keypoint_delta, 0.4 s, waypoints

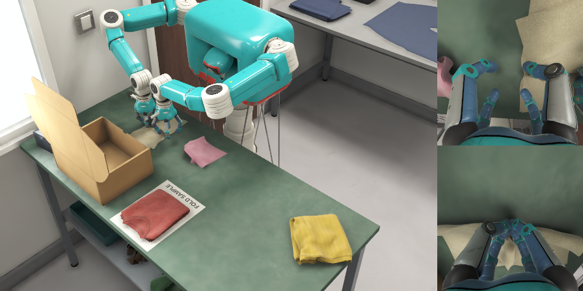R -331 1241 1627, -2 100 2, 100 2 8, 0, tips 0 -5 123, 4 0 125, 0 6 122, -11 0 124. L -234 1212 1533, 2 100 -3, -100 2 -7, 53, tips 0 33 123, 33 0 123, 0 -33 123, -33 0 123. Base. Camera 1257, -2 64 76, 100 3 0

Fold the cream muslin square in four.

R500503500501500502501499502t500532472i459500451m500463460r543500456 L501525498495500499504499502t500500500i501500500m500500500r500500500 B500500500
